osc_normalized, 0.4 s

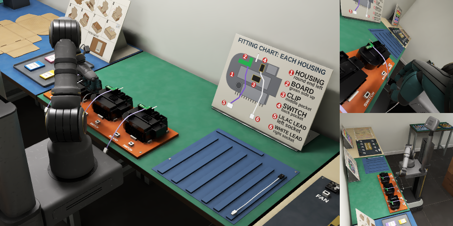R 328 257 151, 1 -7 -100, 0 -100 7, 3, tips 14 27 91, 15 47 92, 5 38 52. Base. Camera -541 -1069 1079, 57 61 -55, 72 -69 -1

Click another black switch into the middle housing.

[0.545, 0.075, -0.178, 0.000, 0.000, 0.000, 1.00, 0.000, 0.000, 0.000, 0.000, 0.000, 0.000, 0.000, 0.000, 0.000, 0.000, 0.000, 0.000]
